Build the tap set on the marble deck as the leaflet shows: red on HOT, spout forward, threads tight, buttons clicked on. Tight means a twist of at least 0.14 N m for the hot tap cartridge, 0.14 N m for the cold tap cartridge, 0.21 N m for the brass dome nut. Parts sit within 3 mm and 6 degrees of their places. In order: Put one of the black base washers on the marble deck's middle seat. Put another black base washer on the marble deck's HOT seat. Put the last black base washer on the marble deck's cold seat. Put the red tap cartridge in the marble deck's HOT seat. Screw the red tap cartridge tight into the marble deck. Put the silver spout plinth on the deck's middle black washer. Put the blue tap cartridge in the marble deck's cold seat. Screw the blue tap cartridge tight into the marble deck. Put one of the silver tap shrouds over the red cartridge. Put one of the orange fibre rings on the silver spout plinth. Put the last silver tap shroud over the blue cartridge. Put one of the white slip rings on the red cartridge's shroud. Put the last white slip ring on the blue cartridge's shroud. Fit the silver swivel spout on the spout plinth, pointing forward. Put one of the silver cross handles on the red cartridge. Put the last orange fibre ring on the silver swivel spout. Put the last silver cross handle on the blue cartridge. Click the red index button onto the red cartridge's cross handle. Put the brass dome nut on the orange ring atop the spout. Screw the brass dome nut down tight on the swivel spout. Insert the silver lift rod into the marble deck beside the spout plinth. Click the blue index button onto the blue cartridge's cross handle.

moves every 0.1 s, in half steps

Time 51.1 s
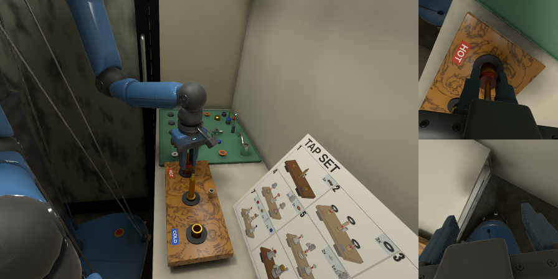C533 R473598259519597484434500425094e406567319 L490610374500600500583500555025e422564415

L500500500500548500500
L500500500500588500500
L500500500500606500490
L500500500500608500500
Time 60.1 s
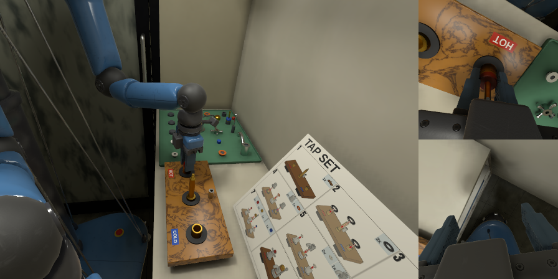C533 R473598259519597484434500425094e406567319 L490611374500600500463500593025e422564415

L499500502500600500500
L499500502500562500500
L500500500500522500500
hold
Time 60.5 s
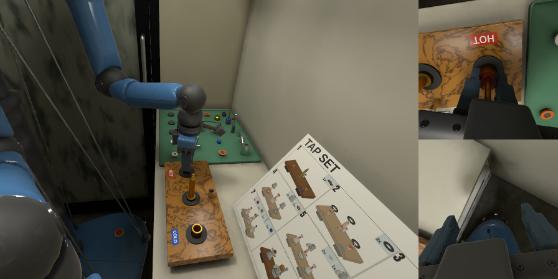C533 R473598259519597484434500425094e406567319 L490611374500600500511500599025e422564415

hold
L500500500500500500510
L500500500500494500509
L500500500500458500500
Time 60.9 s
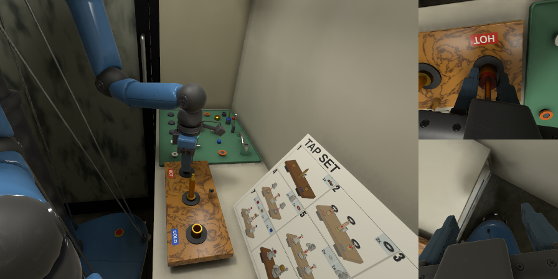C533 R473598259519597484434500425094e406567319 L490611374500600500505500600035e422564415

L499500502500418500500
L499498502500400500500
L500498500500398500500
L500500500500398500500
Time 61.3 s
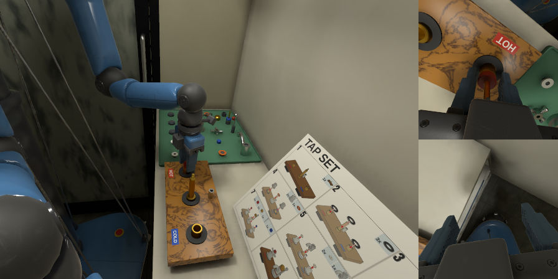C533 R473598259519597484434500425094e406567319 L490611374500600500435500576034e422564415

L500500500500398500500
L500500500500398500500
L500498500500400500500
L500498500500400500500
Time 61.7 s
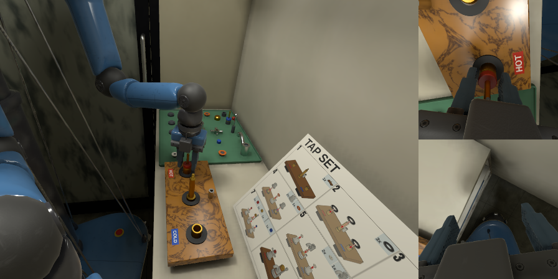C533 R473598259519597484434500425094e406567319 L490611374500600500400500509034e422564415

L500500500500398500500
L500500500500398500500
L500500500500400500500
L500500500500400500500
